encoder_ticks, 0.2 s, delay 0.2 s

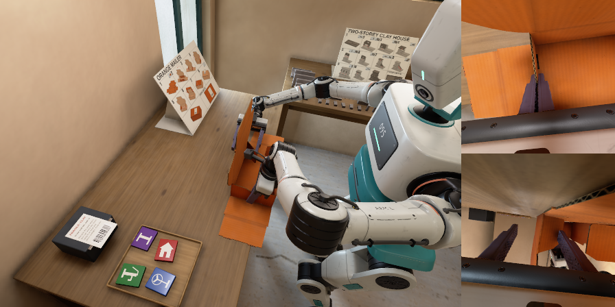R joints 59 44 -79 61 -22 69 -106, 528 -122 844, 0 97 -24, -100 0 0, 86. L joints 102 27 -116 111 -102 66 -93, 454 93 817, 24 0 -97, 0 -100 0, 3. Torso joints 308. Base. Camera 433 607 1547, 15 -69 -71, -96 -26 6
2723,2544,1144,2744,1797,2828,839,86,3210,2350,727,3309,891,2794,991,3,308,0,0,2048

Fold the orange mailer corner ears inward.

2732,2542,1129,2742,1808,2823,833,46,3198,2343,715,3306,873,2788,1004,0,307,0,0,2048
